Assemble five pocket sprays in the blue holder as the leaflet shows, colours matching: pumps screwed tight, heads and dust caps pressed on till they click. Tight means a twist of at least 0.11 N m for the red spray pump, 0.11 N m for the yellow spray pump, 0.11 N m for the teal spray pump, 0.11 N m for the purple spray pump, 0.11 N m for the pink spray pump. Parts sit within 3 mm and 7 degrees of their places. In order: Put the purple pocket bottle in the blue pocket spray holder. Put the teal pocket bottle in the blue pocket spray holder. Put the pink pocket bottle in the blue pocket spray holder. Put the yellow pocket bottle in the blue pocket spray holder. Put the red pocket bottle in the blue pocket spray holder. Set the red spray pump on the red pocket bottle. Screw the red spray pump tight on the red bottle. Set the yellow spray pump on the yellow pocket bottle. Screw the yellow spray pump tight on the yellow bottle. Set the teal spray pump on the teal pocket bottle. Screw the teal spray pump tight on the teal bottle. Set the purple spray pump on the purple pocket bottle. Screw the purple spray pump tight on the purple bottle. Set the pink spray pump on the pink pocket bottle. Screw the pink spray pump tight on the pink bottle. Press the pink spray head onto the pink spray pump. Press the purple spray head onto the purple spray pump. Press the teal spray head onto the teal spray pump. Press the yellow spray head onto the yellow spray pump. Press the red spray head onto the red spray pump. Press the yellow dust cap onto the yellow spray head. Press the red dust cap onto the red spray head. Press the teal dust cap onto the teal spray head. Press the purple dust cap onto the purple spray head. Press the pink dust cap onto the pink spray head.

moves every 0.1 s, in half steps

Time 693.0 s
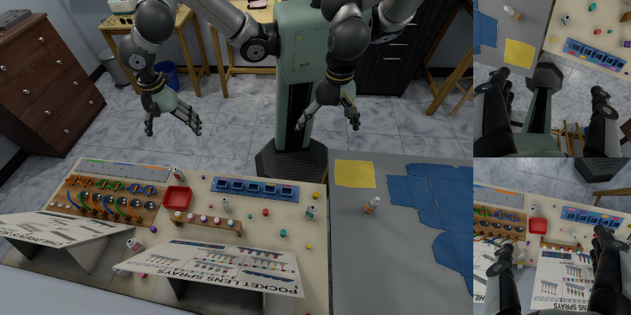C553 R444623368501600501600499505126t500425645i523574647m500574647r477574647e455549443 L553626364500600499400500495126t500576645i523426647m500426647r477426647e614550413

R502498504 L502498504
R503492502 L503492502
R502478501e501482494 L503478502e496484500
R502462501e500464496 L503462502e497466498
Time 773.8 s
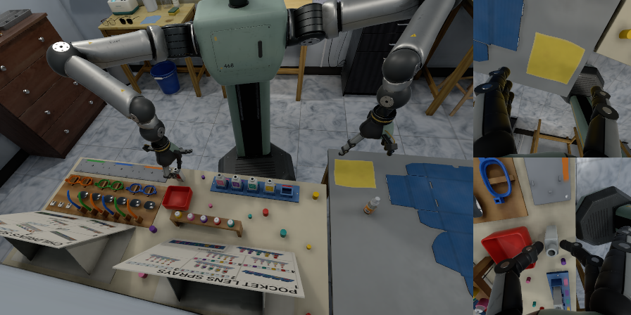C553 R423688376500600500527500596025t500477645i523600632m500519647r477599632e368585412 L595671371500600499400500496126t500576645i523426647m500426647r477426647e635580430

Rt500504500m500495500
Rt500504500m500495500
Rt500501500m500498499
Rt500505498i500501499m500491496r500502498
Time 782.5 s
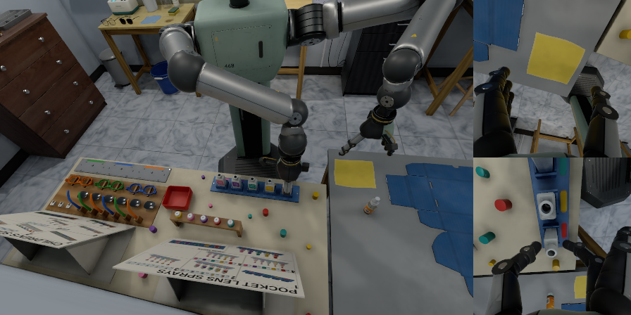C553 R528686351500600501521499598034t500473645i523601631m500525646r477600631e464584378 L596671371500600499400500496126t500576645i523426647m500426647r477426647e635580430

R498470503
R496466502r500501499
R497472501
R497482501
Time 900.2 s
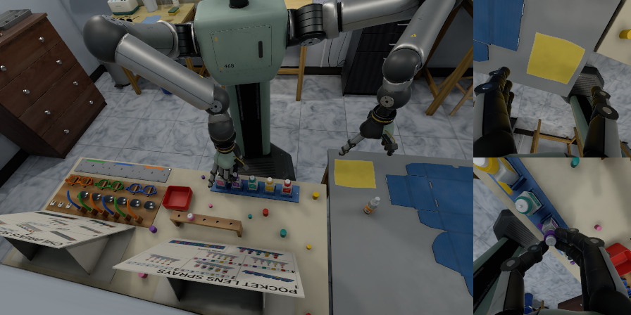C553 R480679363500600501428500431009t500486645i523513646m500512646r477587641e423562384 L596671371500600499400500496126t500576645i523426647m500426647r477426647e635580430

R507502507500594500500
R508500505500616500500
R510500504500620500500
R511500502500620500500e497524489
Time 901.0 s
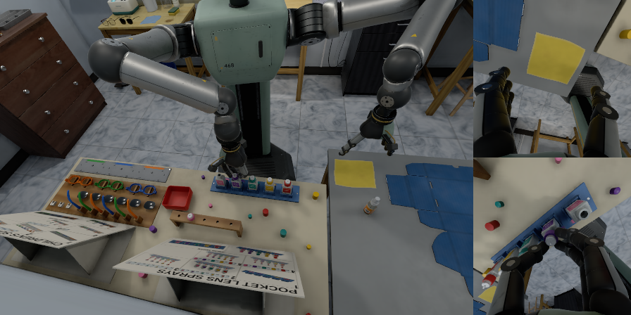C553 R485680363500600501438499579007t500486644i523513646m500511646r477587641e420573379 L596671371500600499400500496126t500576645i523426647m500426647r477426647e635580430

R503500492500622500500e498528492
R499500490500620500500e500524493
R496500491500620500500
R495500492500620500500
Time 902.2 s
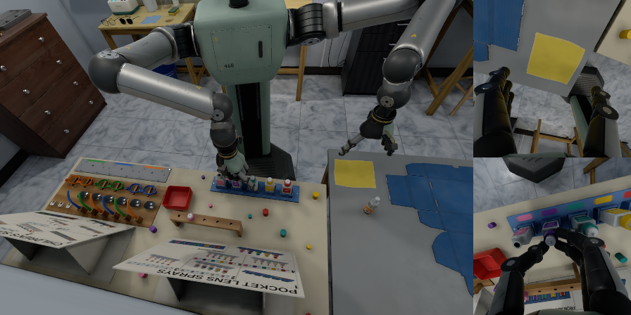C553 R482680358500600501590501456007t500486644i523513646m500511646r477587641e416579378 L595671371500600499400500496126t500576645i523426647m500426647r477426647e635580430

R490500508500614500500t500505498i500495498m500496498e493496503
R493498507500570500500t500502500i500498500m500499500
R498498503500514500500t500499500i500501500m500501500
R503500499500454500500
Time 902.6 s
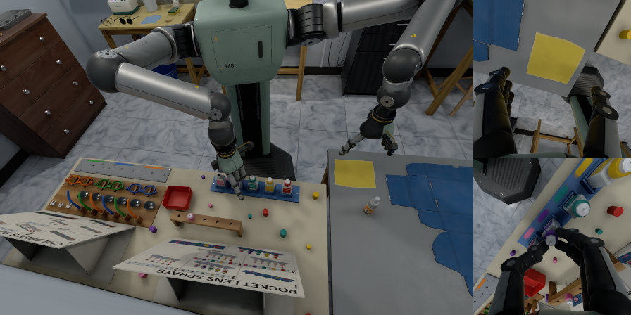C553 R480680359500600501557501418009t500485645i523514647m500512647r477587641e415579379 L596671371500600499400500496126t500576645i523426647m500426647r477426647e635580430

R505500496498408499500t500499500i500501500m500501500e516484501
R508498498498388499500t500499500i500501500m500502500
R509498501500380500500t500497500i500503500m500504500e524474503
R508498503500382500500t500493500i500507500m500509500r500505497e524474503
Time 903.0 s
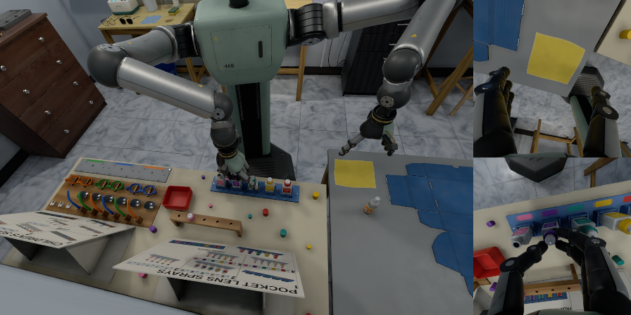C553 R482680358500600501598500481012t500484645i523516647m500513646r477587641e419574379 L596671371500600499400500496126t500576645i523426647m500426647r477426647e635580430

R510498504500380500500t500493500r500508494e523472505
R507498507500382500500i500504500m500506500e523476505
R506498509500380500500r500508494e520478505
R504498509501378498500r500509493e519476507
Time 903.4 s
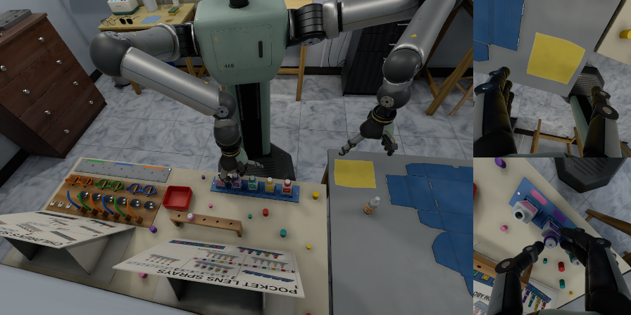C553 R484680359500600500576500565026t500477645i523522647m500521646r477595636e424569381 L596671371500600499400500496126t500576645i523426647m500426647r477426647e635580430

R503498511500380500500r500507494e519474507
R500498512500380500500r500504496e518474509
R498498511500380500500r500502498e517474511
R496500510500382500500e519474512
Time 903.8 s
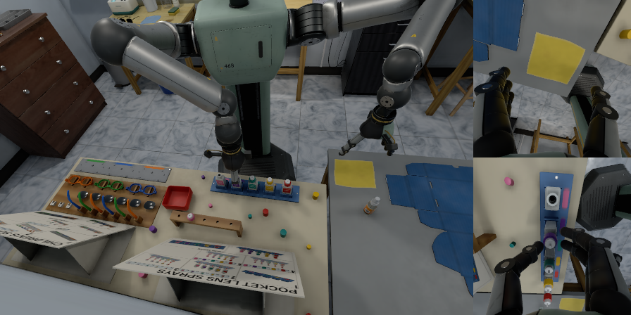C553 R485680361500600501496499600027t500477645i523522647m500522646r477599632e427563383 L596671371500600499400500496126t500576645i523426647m500426647r477426647e635580430

R494498510500382500500r500503498e519474512
R492498509498382499500r500504496e516474512
R491498506499380497500r500503497e515474514
R490498505500380500500
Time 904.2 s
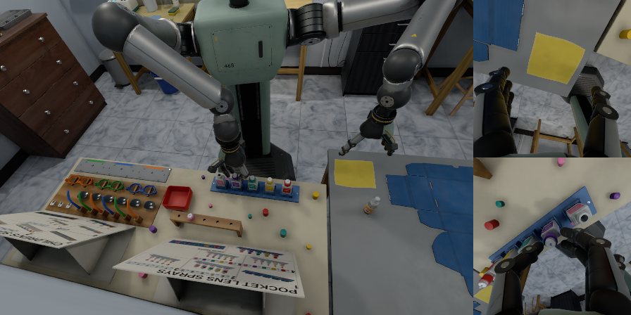C553 R483680363500600501420500560027t500477645i523522647m500522646r477602630e431556386 L596671371500600499400500496126t500576645i523426647m500426647r477426647e635580430

R491498504500380500500
R492498502500380500500
R490500501500382500500t500501500i500498500m500499500e525478513
R489498498500382500500t500504500i500495500m500496500e514488508
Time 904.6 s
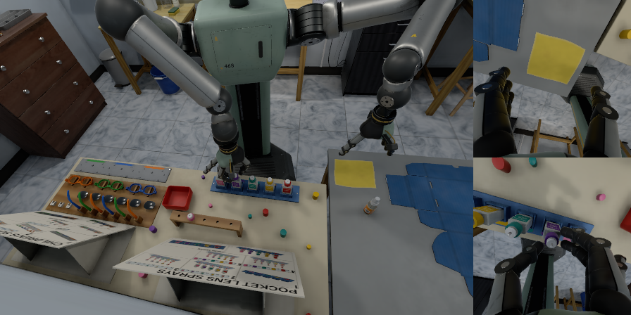C553 R482680363500600501403500474027t500477645i523522647m500522646r477603629e435551389 L596671371500600499400500496126t500576645i523426647m500426647r477426647e635580430

R492498497500392500500e503498502
R494498499501428498500t500504500i500495500m500496500
R496498500500472500500t500504500i500495500m500496500
Rt500504500i500495500m500496500
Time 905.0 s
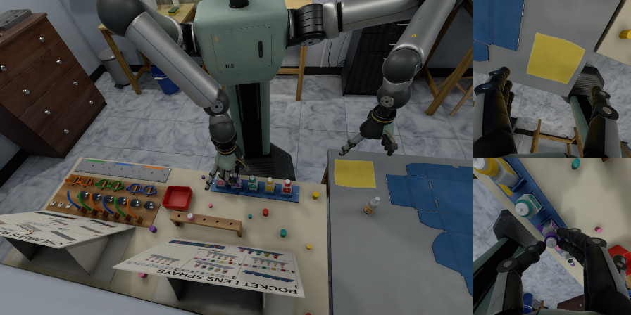C553 R481680362500600501430500428018t500481645i523516647m500517646r477603629e436551390 L595671371500600499400500496126t500576645i523426647m500426647r477426647e635580430

Rt500504500i500495500m500496500
R501500503498508499500t500499500i500495500m500500501
R502500504499546497500t500501500i500499500m500499500e457540475
R503500507501592498500t500504499i500498499m500497499r500499501e418584454
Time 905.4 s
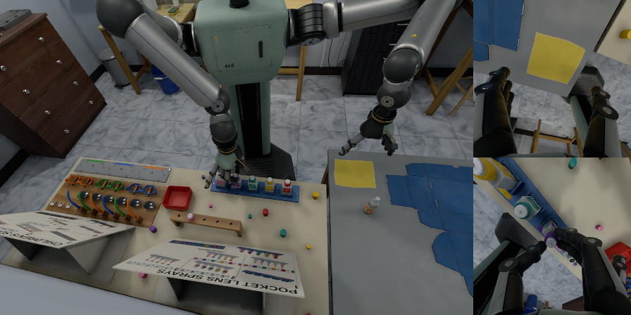C553 R482680362500600500421500439017t500482645i523512647m500516647r477603629e432554388 L596671372500600499400500496126t500576645i523426647m500426647r477426647e635580430

R501500506502614501500t500508498i500496498m500494498r500494505e432588458
R502500504499620502500t500509496i500494497m500493497
R508498503499622502500t500508497r500494505
R508498503500618500500t500508497i500494498m500493498r500494505
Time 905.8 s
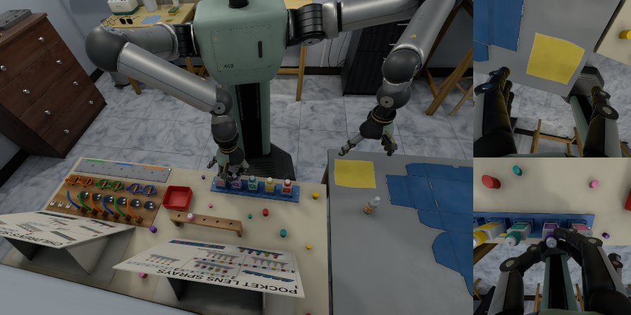C553 R483680363500600501402500522012t500485644i523511646m500514646r477597634e422567381 L595671371500600499400500496126t500576645i523426647m500426647r477426647e635580430

R507500500500618500500r500494505
R505500496500620500500r500493505e499524490
R503500495500620500500r500493504
R503498495500622500500
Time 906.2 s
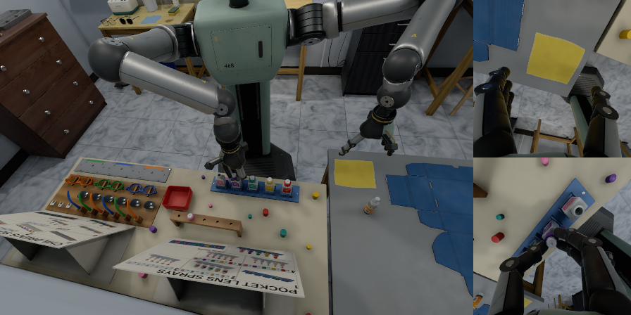C553 R484680362500600501455499589012t500485644i523511647m500514647r477589640e420573379 L595671371500600499400500496126t500576645i523426647m500426647r477426647e635580430

R501500494500622500500r500495503e498524492
R500500493500622500500i500493497r500493504e500512496
R497498493500620500500
R494498494500620500500
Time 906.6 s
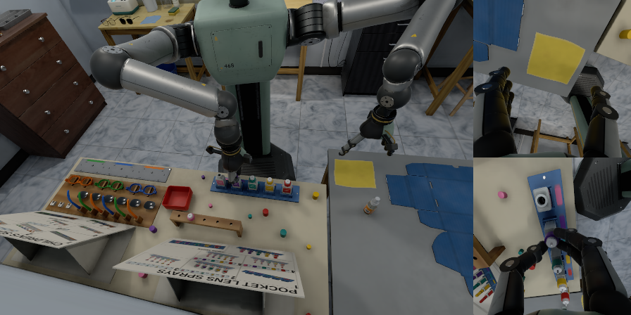C553 R485680360500600501543499590012t500485644i523511646m500514647r477582643e419577378 L596671371500600499400500496126t500576645i523426647m500426647r477426647e635580430

R493500496500620500500e492526495
R492500497500620500500e498508499
R491498499500618500500e499496502
R491498499500618500500e496506500
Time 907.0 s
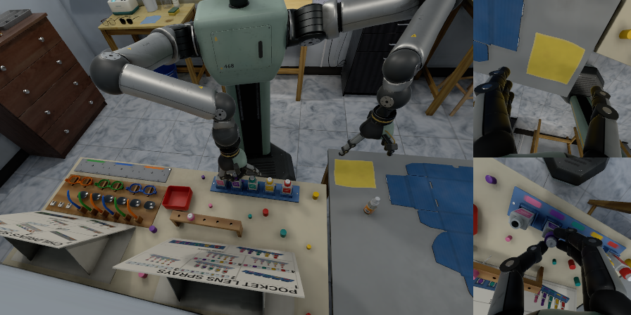C553 R483680359500600501597500524012t500485644i523511646m500514647r477581644e418579378 L595671371500600499400500496126t500576645i523426647m500426647r477426647e635580430

R490500501500622500500e497500501
R489500503500620500500e494500501
R490498505500620500500e490506501
R491498506500612500500t500506498i500495498m500495498r500499500e496496502
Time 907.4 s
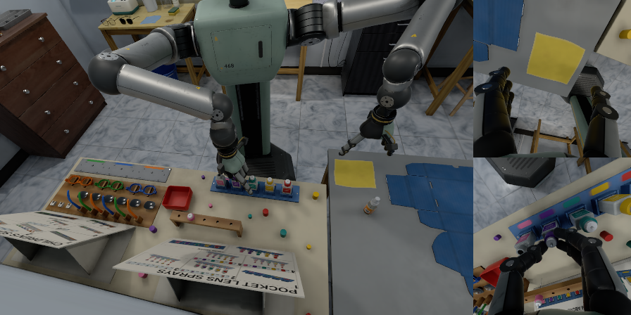C553 R481680359500600501578500438012t500485644i523511646m500514647r477581644e416580378 L596671371500600499400500496126t500576645i523426647m500426647r477426647e635580430

R494498506500572500500t500502499i500498499m500498499e503490502
R498498503500520500500t500499500i500501500m500501500r500501500
R502498501500460500500r500501500
R504498498500410500500t500499500i500501500m500501500
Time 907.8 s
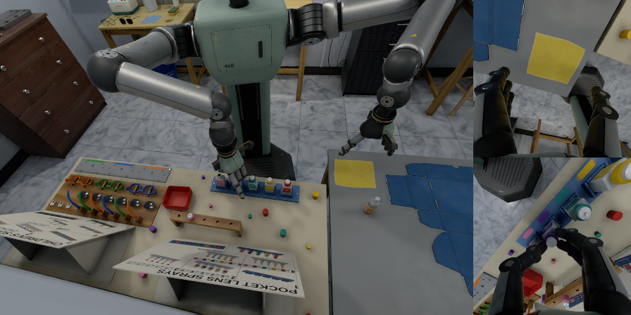C553 R481680359500600501566501425015t500483645i523513647m500515647r477581644e416578379 L596671371500600499400500496126t500576645i523426647m500426647r477426647e635580430

R507498497500388500500m500501500e518478502
R507498500500380500500t500498500i500502500m500503500
R508498503501382498500t500493500i500508500m500506500r500506497e521474504
R507500504501380498500t500492500i500509500r500512493e520474505
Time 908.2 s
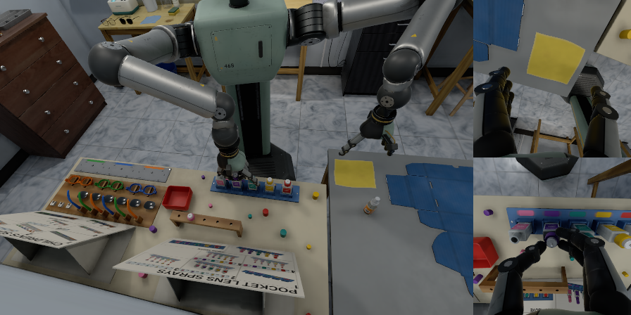C553 R483680359500600501600500500020t500480645i523516647m500518647r477582644e420573379 L596671371500600499400500496126t500576645i523426647m500426647r477426647e635580430

R504498505498378499500t500495500i500507500r500512492e522474507
R506498506498382499500i500503500r500509493
R505498508500380500500t500501500r500509493
R503500511500380500500t500501500r500510493e524474508
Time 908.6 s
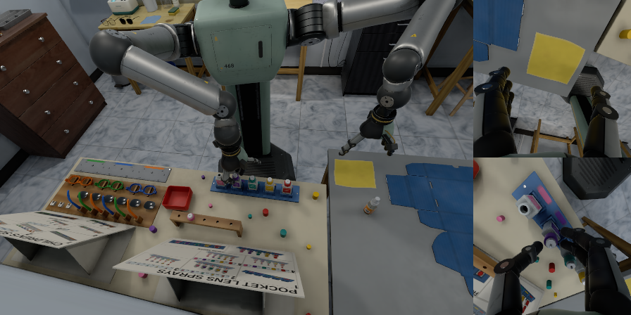C553 R484680360500600501561500579028t500476645i523522647m500522647r477595635e424568381 L596671371500600499400500496126t500576645i523426647m500426647r477426647e635580430

R500498512500382500500e521470511
R498498511500380500500e519472512
R496498510500380500500r500501499e517474511
R495498508500380500500e517474511
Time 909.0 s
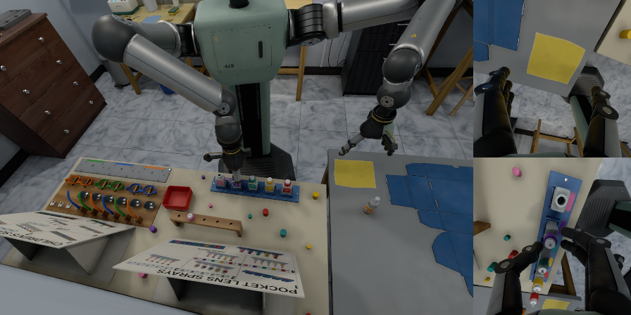C553 R484680362500600501477499597028t500476645i523522647m500522647r477601631e428561383 L596671371500600499400500496126t500576645i523426647m500426647r477426647e635580430

R493498507500380500500r500502498e519474512
R492500509501382498500e518476513
R491498506501382498500e518476513
R490498505498382499500e518478513
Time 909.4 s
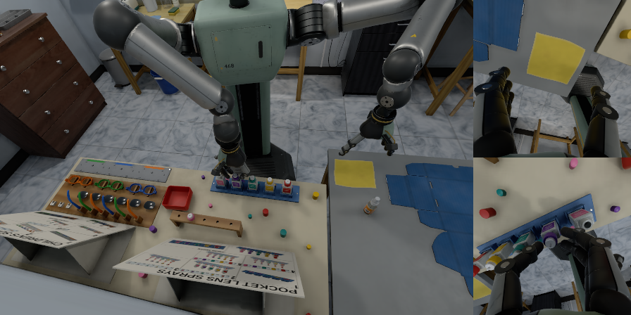C553 R483680363500600501410499544028t500476645i523522647m500522647r477601631e432556386 L596671371500600499400500496126t500576645i523426647m500426647r477426647e635580430

R489498503498380499500e520478513
R490498501500384500500t500501500i500498500m500498500r500502498e517484511
R492498497500384500500t500504500i500495500m500495500e515490507
R492500497500386500500t500505500i500494500m500494500e503498502
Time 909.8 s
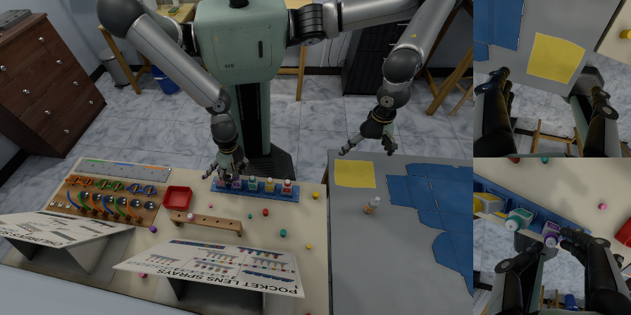C553 R481680363500600501409500458025t500477645i523520647m500520647r477601631e435552389 L596671371500600499400500496126t500576645i523426647m500426647r477426647e635580430

R492498497500420500500i500494500m500494500e493506496
R496498500501466498500t500505500i500494500m500494500
Rt500505500i500494500m500494500
Ri500494500m500497500
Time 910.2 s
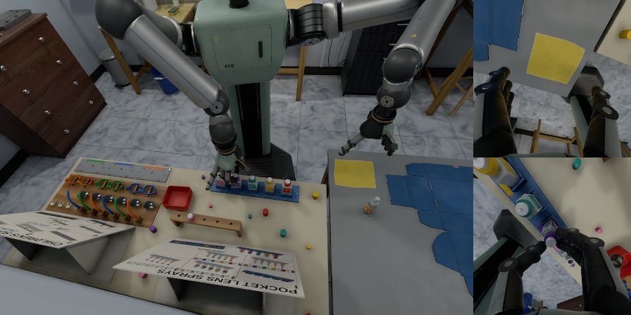C553 R481680362500600501430501429014t500482645i523513647m500514647r477600631e434552389 L595671371500600499400500496126t500576645i523426647m500426647r477426647e635580430

R499500502t500499500i500494500m500499499
R501500503500536500500t500502499i500498499m500496498r500502498e469532481
R503500507500584500500t500506498i500497498m500494498r500501499e433570463
R501500506500612500500t500510496i500496497m500492497r500497502e446570466
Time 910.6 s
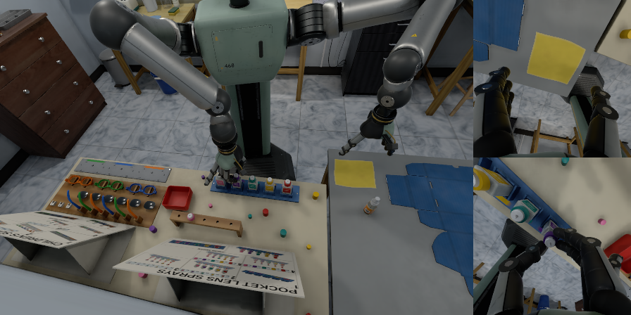C553 R482680363500600501412501452013t500482645i523511647m500513647r477600632e427559385 L596671372500600499400500496126t500576645i523426647m500426647r477426647e635580430

R502500504499620502500t500510496i500495497r500494504
R508498503499618502500t500509497i500494498r500494505
R511498502500620500500m500493498r500496503
R507500500500618500500r500498501
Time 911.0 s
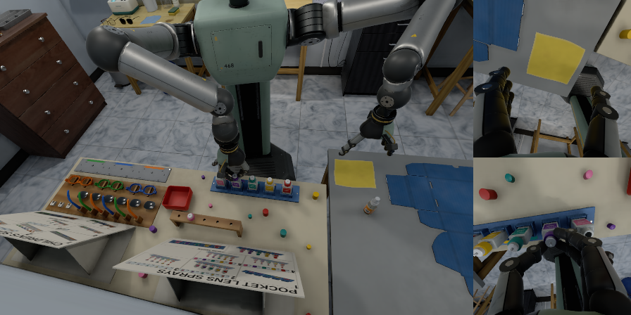C553 R483680363500600501408500539010t500484644i523511647m500512647r477591639e422567381 L596671371500600499400500496126t500576645i523426647m500426647r477426647e635580430

R504500498500620500500e499526490
R503500495500620500500
R503500495500620500500
R501500494500620500500
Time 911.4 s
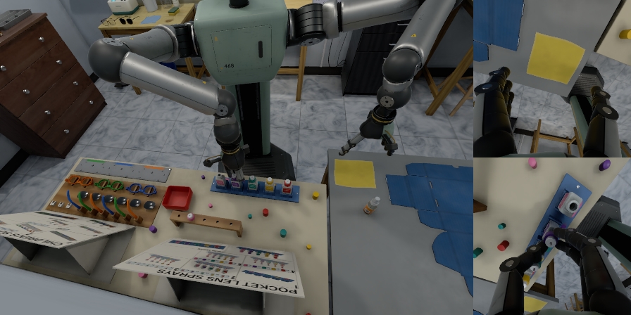C553 R484680362500600501472499596010t500484644i523511647m500512647r477585642e420573379 L596671371500600499400500496126t500576645i523426647m500426647r477426647e635580430

R499500494500622500500i500493497r500504498e498526492
R497498493500620500500e500514496
R496498495500618500500e502512497
R493500496500620500500
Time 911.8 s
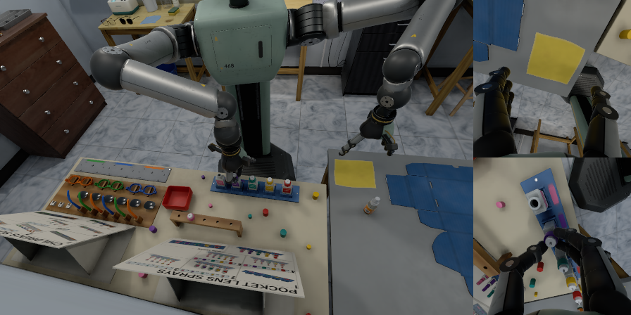C553 R484680360500600501558500582010t500484644i523511647m500512647r477588641e419577378 L596671371500600499400500496126t500576645i523426647m500426647r477426647e635580430

R493500496500622500500
R490498496500620500500e497510498
R489500498500620500500r500499500e499496502
R490498501500620500500e493506500
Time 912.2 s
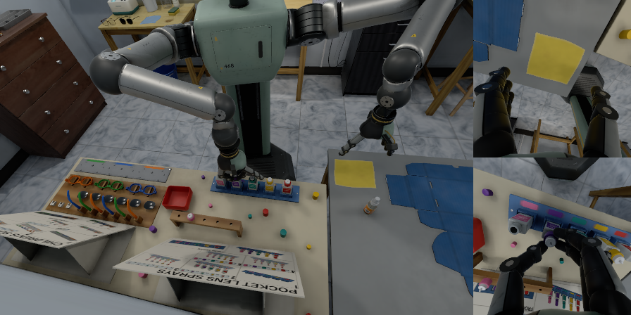C553 R483681359500600500600500506010t500484645i523511647m500512647r477588640e417579378 L595671371500600499400500496126t500576645i523426647m500426647r477426647e635580430

R490500505500622500500r500498501e494500501
R490500505500618500500r500495503e494498501
R491498506500616500500t500507498i500494498m500494498e491510499
R494498506500584500500t500503499i500497499m500497499r500499500e489516498
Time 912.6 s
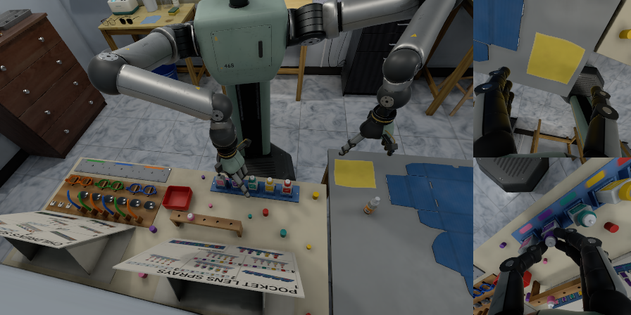C553 R481681359500600501567501425010t500484645i523511647m500512647r477584643e415581378 L596671371500600499400500496126t500576645i523426647m500426647r477426647e635580430

Rt500500499i500501500m500501500r500503498e498506499
R500498500500472500500t500499500
R504498498500420500500i500501500m500501500
R506498499500390500500t500499500m500501500e515476502
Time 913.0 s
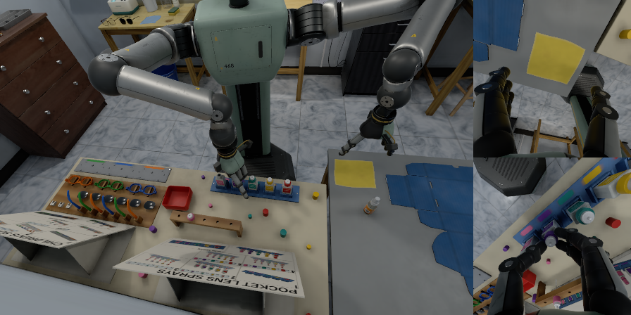C553 R481681359500600501576501435014t500482645i523513647m500513647r477586641e416580378 L596671371500600499400500496126t500576645i523426647m500426647r477426647e635580430

R507498500500380500500t500498500i500501500m500502500
R506498501500378500500t500494500i500506500m500506500r500503498
R508500503501378498500t500492500i500510499m500508500r500509494e520476503
R507500504501378498500t500494500i500508500r500512492e520472505
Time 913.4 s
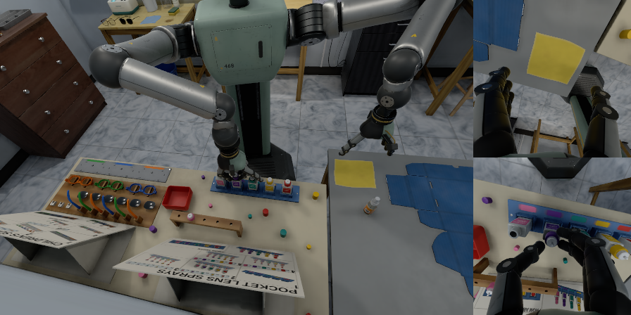C553 R483681359500600501598500518023t500478645i523518647m500518647r477590639e420575379 L596671371500600499400500496126t500576645i523426647m500426647r477426647e635580430

R506498506498378499500t500498500i500504500r500511492e520474505
R504498509498380499500t500501500r500507494e517476506
R504498509500380500500r500504496e517474506
R501498510500382500500r500503497e519476507
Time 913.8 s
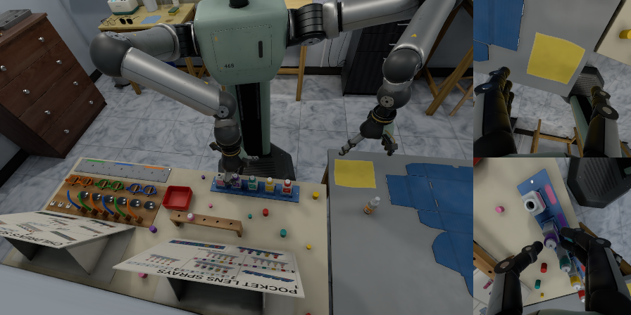C553 R484681360500600501546499589028t500476645i523522647m500522647r477599633e424569380 L596671371500600499400500496126t500576645i523426647m500426647r477426647e635580430

R500498512500382500500r500502498e518474509
R497498512500380500500e515474510
R495498508500380500500e515474510
R493500507500382500500e514474511
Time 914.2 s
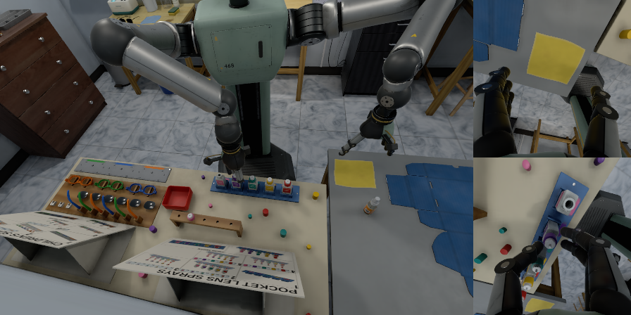C553 R484681362500600501459499591028t500476645i523522647m500522647r477597634e427563383 L596671371500600499400500496126t500576645i523426647m500426647r477426647e635580430

R493500507501382498500r500505495e516476512
R491498506501382498500e516474512
R490498505498378499500
R489498503498378499500
